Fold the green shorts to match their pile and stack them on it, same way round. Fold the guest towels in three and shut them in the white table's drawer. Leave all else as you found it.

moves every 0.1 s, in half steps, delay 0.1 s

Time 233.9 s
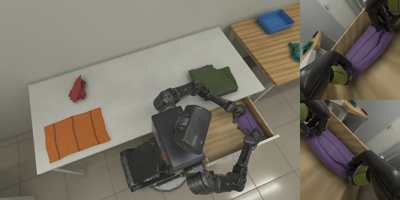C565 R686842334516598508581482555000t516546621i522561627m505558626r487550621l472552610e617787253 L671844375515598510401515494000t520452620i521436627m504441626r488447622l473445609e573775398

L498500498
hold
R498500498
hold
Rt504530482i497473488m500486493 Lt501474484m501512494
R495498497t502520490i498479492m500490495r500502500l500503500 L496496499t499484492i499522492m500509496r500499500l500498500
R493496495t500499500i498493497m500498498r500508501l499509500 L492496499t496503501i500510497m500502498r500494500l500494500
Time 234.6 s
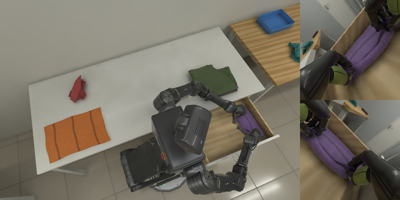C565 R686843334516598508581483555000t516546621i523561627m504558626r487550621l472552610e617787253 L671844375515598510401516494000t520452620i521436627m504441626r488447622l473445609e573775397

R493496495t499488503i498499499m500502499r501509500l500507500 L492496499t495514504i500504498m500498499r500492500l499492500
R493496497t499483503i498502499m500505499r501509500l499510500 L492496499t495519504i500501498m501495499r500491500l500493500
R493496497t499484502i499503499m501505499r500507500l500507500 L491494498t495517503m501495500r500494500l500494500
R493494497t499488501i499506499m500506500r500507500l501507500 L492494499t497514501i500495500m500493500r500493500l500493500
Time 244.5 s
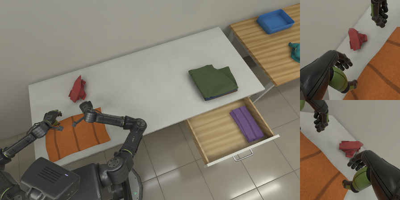C565 R391790364492599514442484580041t514519624i521575625m504575625r488576622l473577609e480776330 L343792351491599514499514401042t515482624i521425625m504425625r487424622l472422609e290753269

R470488434497468496500 L458490495497528496500
R466490429495466497500 L456492494497530496500
R464490427495464497500 L456492494497532494500
R461492430495464497500 L460494493497532494500
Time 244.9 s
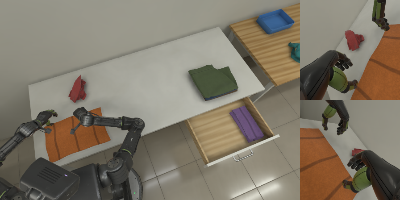C565 R384788350492599510424487564041t514519624i521575625m504575625r488576622l473577609e477775331 L334791350496599513478512403042t515482624i521425625m504425625r487424622l472422609e284750261

R459494430495466497500 L462494495497532496500
R456496429496466499500 L464496492497532496500
R454496429496464499500 L466496492497530496500
R452496430497464496500 L468496490497530496500
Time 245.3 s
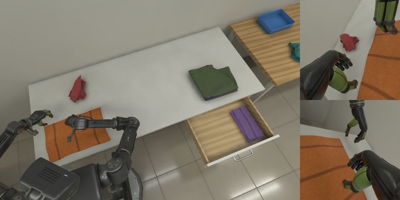C565 R374787335492600505410491542041t514519624i521575625m504575625r488576622l473577609e469776333 L326790349503599511456511411042t515482624i521425625m504425625r487424622l472422609e282748255

R450498430497466496500 L470498489498532498500
R448502430497466496500 L473502489498532500500
R444506429499464496500 L475508488498532500500
R442510429501464496500 L477510486498534500500e503504508
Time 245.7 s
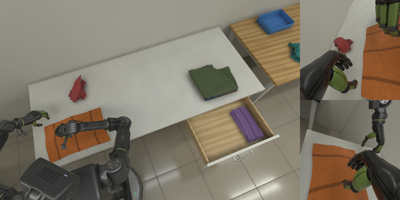C565 R362788320495600501402495517041t514519624i521575625m504575625r488576622l473577609e457775333 L319790347506600508437510423042t515482624i521425625m504425625r487424622l472422609e281748253

R440516428501466496500 L477514486500534502500
R436520428499466496500 L479518488500532502500
R434524427499466496500 L481522487498532502500
R432526429501466496500e421490478 L483524487498532502500
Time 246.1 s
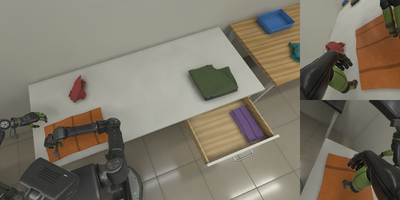C565 R348792305500600501400500491041t514519624i521575625m504575625r488576622l473577609e441775331 L314794344507600506420509440042t515482624i521425625m504425625r487424622l472422609e282750255

R432526431501468496500e424466488 L483526487498530502500
R438524438499472496500e432448494 L488524488498528502500
R450520452500478498500e446450496 L492518489500522502500
R466514468500484500500e462462495 L497514492500514502500
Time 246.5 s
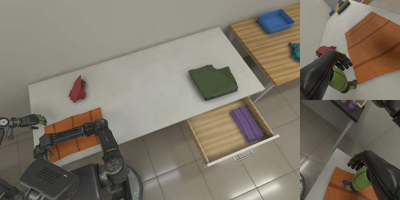C565 R334798292504600502405504468041t514519624i521575625m504575625r488576622l473577609e424768328 L310800342507600503409508459042t515482624i521425625m504425625r487424622l472422609e284753259

R485506484e479480496 L499506494
L502498498500502500500
R504498499
hold
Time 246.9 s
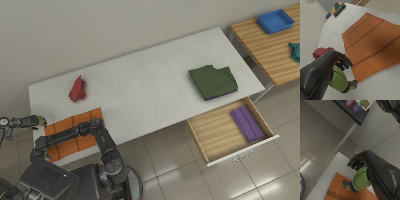C565 R330800289504600502407505463041t514519624i521575625m504575625r488576622l473577609e419763328 L310802341507600503407508463042t515482624i521425625m504425625r487424622l472422609e285753259

hold
hold
hold
R504498499
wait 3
R504504499e500496502 L504504497
R504510501e501488506 L504510497498500502500
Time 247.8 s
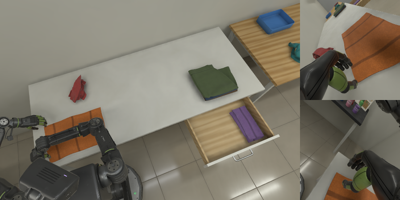C565 R330800289504600502407504464041t514519624i521575625m504575625r488576622l473577609e420763328 L310801341507600503407508463042t515482624i521425625m504425625r487424622l472422609e285753260

R505518505e503488508 L504518499
R507524507e505498503 L506522499
R507528505 L506528499
R507530505498498500500 L506528499
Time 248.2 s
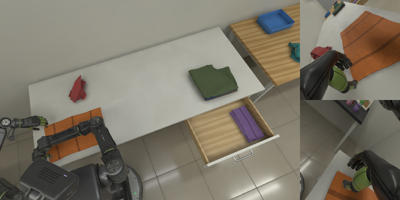C565 R331804290504600502407504464041t514519624i521575625m504575625r488576622l473577609e421762329 L310805341506600502407507463042t515482624i521425625m504425625r487424622l472422609e285755260

R507530505 L506528497
R507526505500500500500 L506524497
R507520503 L504520497
R505512503 L504512499
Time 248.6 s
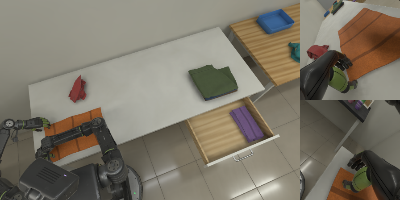C565 R332811291504600501407504463041t514519624i521575625m504575625r488576622l473577609e423765329 L311812340506600502407507463042t515482624i521425625m504425625r487424622l472422609e286757260

R502506502
hold
L502498498
hold
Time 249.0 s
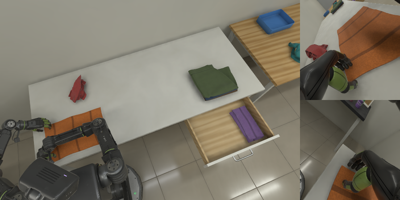C565 R332813292504600501407504463041t514519624i521575625m504575625r488576622l473577609e423767328 L311814340506600502407507463042t515482624i521425625m504425625r487424622l472422609e286758260

hold
R504500499 L502500500
R504502499 L504502499
R504504499 L504504499
R502506498 L504504499
R502506498 L502504500
